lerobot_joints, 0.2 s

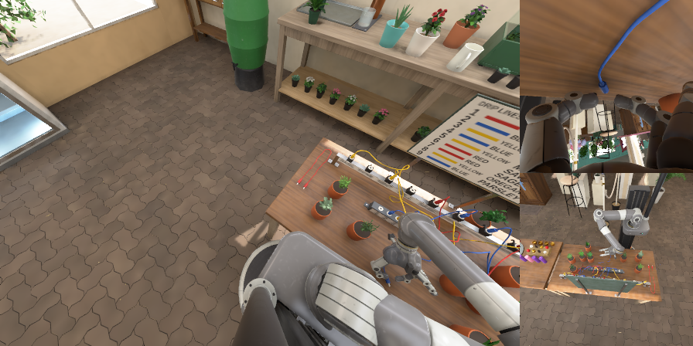R joints 87 84 65 129 129 -128 -21, 275 -261 31, -47 -35 -81, 39 -91 17, 25, tips 0 -25 158, 30 124 157, 0 23 160, -30 124 157. Torso joints 746. Base. Head 35 61. Camera -6 194 857, 40 28 -87, 57 -82 0
{"j1.pos": 86.5, "j2.pos": 83.7, "j3.pos": 65.0, "j4.pos": 129.5, "j5.pos": 128.6, "j6.pos": -128.3, "j7.pos": -20.6, "grip.pos": 16, "thumb_x.pos": 0.0, "thumb_y.pos": -25.0, "thumb_z.pos": 158.0, "index_x.pos": 30.3, "index_y.pos": 124.4, "index_z.pos": 157.2, "middle_x.pos": 0.0, "middle_y.pos": 22.9, "middle_z.pos": 159.9, "ring_x.pos": -30.3, "ring_y.pos": 124.2, "ring_z.pos": 156.9, "t1.pos": 746.0, "forward.pos": 0.0, "left.pos": 0.0, "turn_left.pos": 0.0, "pan.pos": 35.1, "tilt.pos": 60.8}

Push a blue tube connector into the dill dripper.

{"j1.pos": 86.8, "j2.pos": 85.1, "j3.pos": 64.2, "j4.pos": 132.2, "j5.pos": 123.8, "j6.pos": -129.4, "j7.pos": -23.8, "grip.pos": 16, "thumb_x.pos": 0.0, "thumb_y.pos": -24.8, "thumb_z.pos": 157.8, "index_x.pos": 30.3, "index_y.pos": 124.9, "index_z.pos": 157.2, "middle_x.pos": 0.0, "middle_y.pos": 23.3, "middle_z.pos": 159.9, "ring_x.pos": -30.3, "ring_y.pos": 124.5, "ring_z.pos": 156.7, "t1.pos": 746.0, "forward.pos": 0.0, "left.pos": 0.0, "turn_left.pos": 0.0, "pan.pos": 35.1, "tilt.pos": 60.8}
